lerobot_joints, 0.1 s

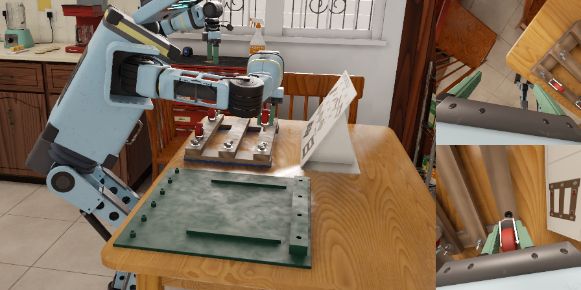R joints 114 38 -76 104 86 -100 -1, 509 -174 886, 0 0 -100, 92 -40 0, 32. L joints 139 69 -84 109 104 -109 43, 449 377 1020, 1 0 -100, 0 -100 0, 110. Torso joints 341. Base. Camera -22 -1631 1338, 23 92 -33, 97 -24 2
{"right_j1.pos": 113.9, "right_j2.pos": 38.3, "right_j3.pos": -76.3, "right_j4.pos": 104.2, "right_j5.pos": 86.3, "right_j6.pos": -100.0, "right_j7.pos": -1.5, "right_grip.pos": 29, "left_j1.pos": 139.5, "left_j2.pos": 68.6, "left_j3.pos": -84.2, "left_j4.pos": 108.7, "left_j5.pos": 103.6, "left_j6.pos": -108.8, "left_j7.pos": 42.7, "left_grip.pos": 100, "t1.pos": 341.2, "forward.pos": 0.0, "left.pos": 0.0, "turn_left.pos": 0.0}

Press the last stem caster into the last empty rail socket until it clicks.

{"right_j1.pos": 114.0, "right_j2.pos": 38.3, "right_j3.pos": -76.2, "right_j4.pos": 104.2, "right_j5.pos": 86.4, "right_j6.pos": -100.1, "right_j7.pos": -1.5, "right_grip.pos": 17, "left_j1.pos": 139.5, "left_j2.pos": 68.6, "left_j3.pos": -84.2, "left_j4.pos": 108.8, "left_j5.pos": 103.6, "left_j6.pos": -108.8, "left_j7.pos": 42.7, "left_grip.pos": 100, "t1.pos": 341.2, "forward.pos": 0.0, "left.pos": 0.2, "turn_left.pos": 0.0}
